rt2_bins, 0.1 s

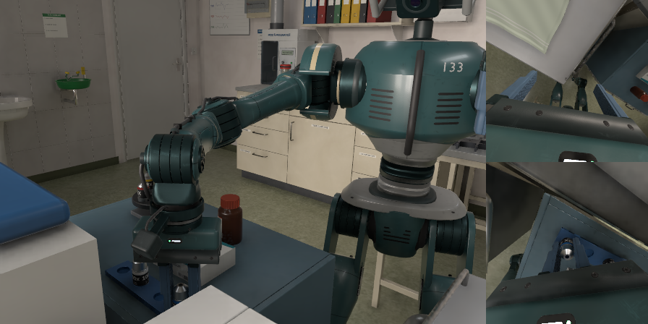R 617 -272 27, 1 0 -100, 35 -94 0, 24. L 484 133 284, 0 0 -100, 0 -100 0, 110. Base. Camera 1029 -10 381, -88 -36 -30, -38 92 0

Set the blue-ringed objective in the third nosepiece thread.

0 128 128 128 128 128 128 211 128 128 128 128 128 128 0 128 128 128
